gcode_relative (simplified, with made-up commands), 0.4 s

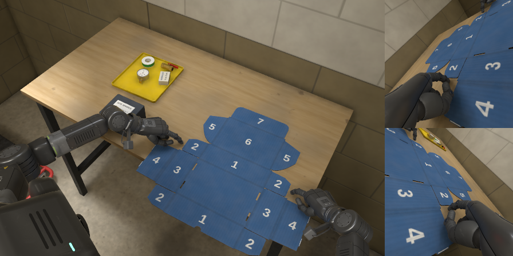R 627 -266 858, 14 16 -98, 65 73 21, 0, tips 33 78 95, 29 110 121, 5 40 64, -10 38 59, -22 38 54. L 596 245 859, 15 -14 -98, -73 65 -21, 0, tips 32 -78 94, 29 -109 122, 6 -40 64, -9 -38 59, -22 -37 55. Base. Camera 5 -254 1870, 54 35 -77, 54 -84 0

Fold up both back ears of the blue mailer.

T1 G91 G1 X-0.8 Y11.0 Z-1.4
T2 G91 G1 X0.2 Y-11.5 Z-2.5
